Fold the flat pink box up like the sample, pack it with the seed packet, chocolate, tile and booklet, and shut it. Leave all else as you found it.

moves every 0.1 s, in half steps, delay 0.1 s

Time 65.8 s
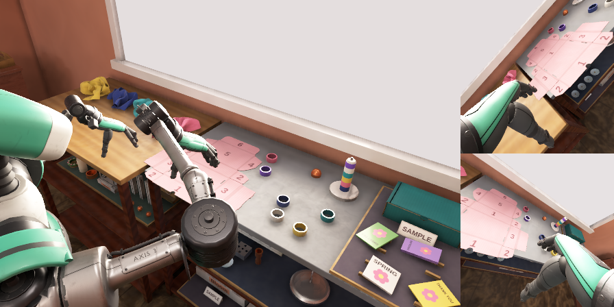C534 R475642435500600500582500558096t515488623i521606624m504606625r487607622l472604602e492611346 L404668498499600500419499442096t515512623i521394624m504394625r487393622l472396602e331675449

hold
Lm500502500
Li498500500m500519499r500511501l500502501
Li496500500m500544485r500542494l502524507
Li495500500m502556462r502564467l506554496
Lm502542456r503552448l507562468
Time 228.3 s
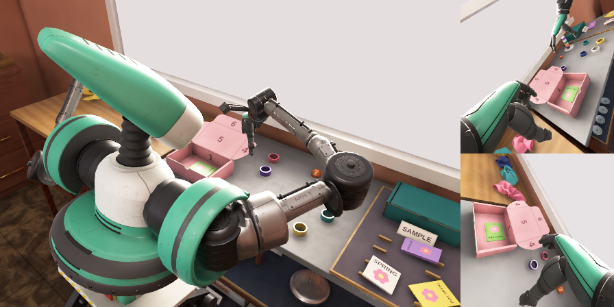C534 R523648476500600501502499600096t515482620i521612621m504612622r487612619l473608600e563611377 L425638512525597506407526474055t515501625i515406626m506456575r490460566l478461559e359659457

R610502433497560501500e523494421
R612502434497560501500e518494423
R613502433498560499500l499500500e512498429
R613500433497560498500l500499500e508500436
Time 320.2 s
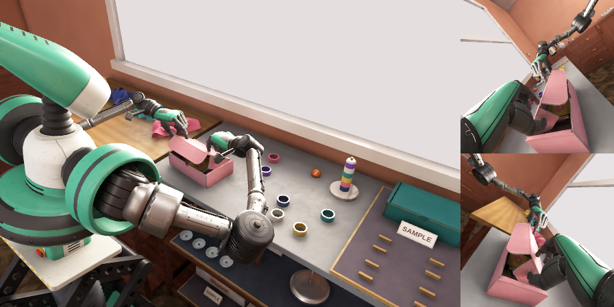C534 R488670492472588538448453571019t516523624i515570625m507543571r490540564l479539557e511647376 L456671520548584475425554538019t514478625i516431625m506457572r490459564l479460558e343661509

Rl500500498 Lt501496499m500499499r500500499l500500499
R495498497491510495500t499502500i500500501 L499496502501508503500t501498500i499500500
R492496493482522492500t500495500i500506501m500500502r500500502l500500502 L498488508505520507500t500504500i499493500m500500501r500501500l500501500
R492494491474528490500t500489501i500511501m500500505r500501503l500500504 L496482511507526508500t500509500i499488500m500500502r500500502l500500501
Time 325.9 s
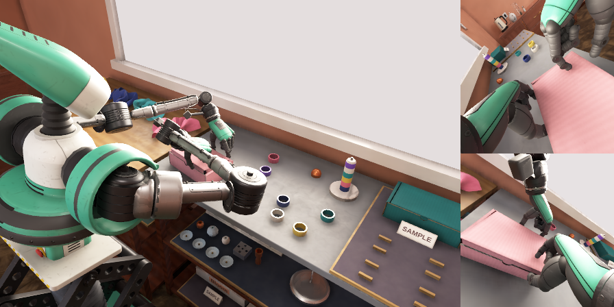C534 R474677490500600509579495561023t515518624i515569625m506543568r490541561l478540555e510638405 L492687517498600497429501571033t515485624i516419625m506457572r490460564l478460558e404639503

R500510500491500511500t500497500i500509500m500500503r500500502l501499502 Lt500502500i499500500m500500497r500500497l501499498
R500510500492500509500i500510501m500500504l501499503 Lt500506501i500496500m500500497l500500498
R502510501492500509500i500509501m500500504r500500502l501499503 Lt500506500i500494500m500500497r500500497l500500498
R502508501493500508500i500508501r500500502l500500502 Lt500505500i500495500r500499499l500500499
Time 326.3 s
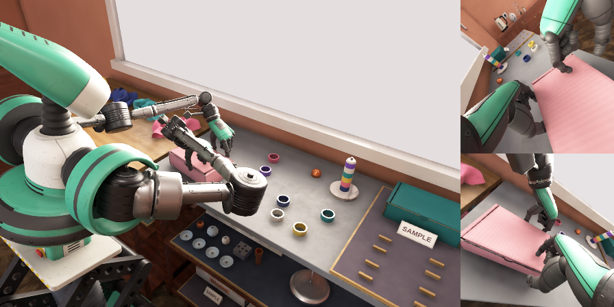C534 R474679489491600502579506562030t514515624i515577625m506543572r490541563l479539558e510638405 L492687517498600497429501571033t515486625i515419625m506457568r490460561l479460555e404639503

R502504501t501500501m500500502r500500502l500500502 Lt500504500i500496500m500500501
Rr500500502 Lt500503500r500499502l500500502
Lt500503500i500498500m500500503
Rt500498500i499505500r500499501 L500498500r499500502
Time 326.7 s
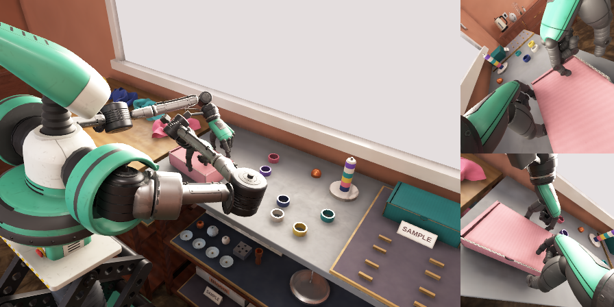C534 R474679489490599500578508562032t515515625i515580625m506543574r490541565l479539560e510639405 L492687517498600497429501571039t515490624i515416625m506457569r491459562l479460556e404639503

R503478495t500493500i499511500 L499462506t500502500m500500502r499500502l500500501
R507444488t500490500i499516500 L495414518t500503500i500497500m500500503l500500502
R519422474i500508500e516462479 L468392535t500504500i500496500m500500504r500500502e474458533
R533426459i501500500 L434406547r500500502l500500502e443474551
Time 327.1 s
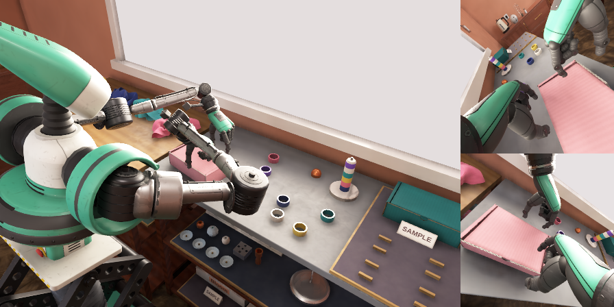C534 R476670487490599501579508561047t515506625i514594625m506543574r490540566l479539560e512635403 L490673521498600497429501571044t515494624i515413626m506457573r490459564l478460558e402633506

R543436449i501495500 L406430559i500498500
R549442447 L397440563500500500500
R552444445i500498500 L394444564r500501501l501501501
R551446444 L394446564
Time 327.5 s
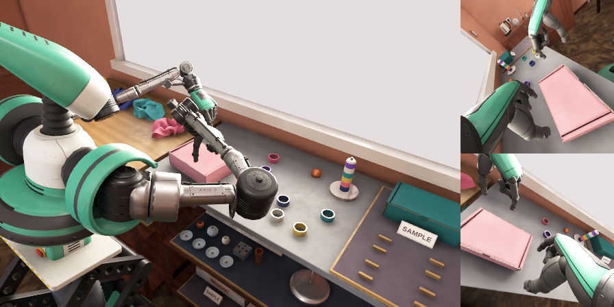C534 R485658476490599501579508561047t515505625i515589625m506543574r490540566l479539560e516629390 L470660533499600498429501570047t515495624i515411626m506457574r490459565l478460559e386632516

R549446443 L395446562
R550446445 L395446562e439476523
R536460461 L424460544
R517482482 L465482521
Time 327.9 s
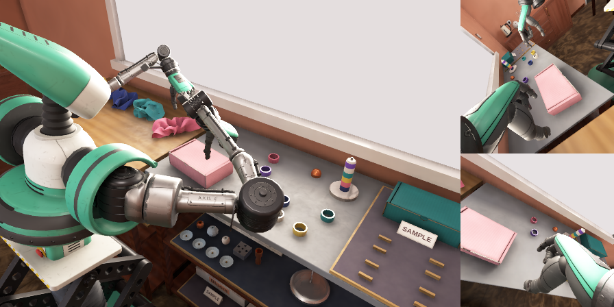C534 R495648465490599501579508561047t515505625i515589625m506543574r490540566l479539560e516624376 L451650545499600497429501570047t515495624i515411626m506457574r490460566l479461560e373629521

L495500504501502503500
R502502501
R500500500
hold
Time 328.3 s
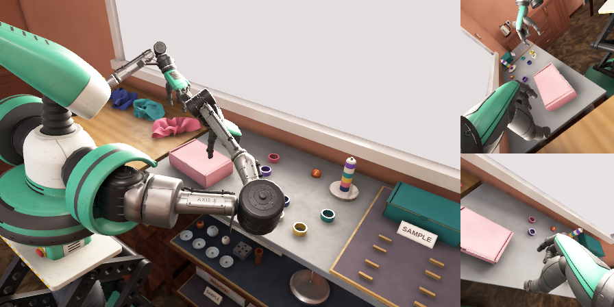C534 R495647465490599500579508561047t515505625i515589625m506543574r490540566l479539560e516624376 L450650546497600498429500571047t515495624i515411626m506457574r490460566l479461560e373628521

hold
hold
hold
hold
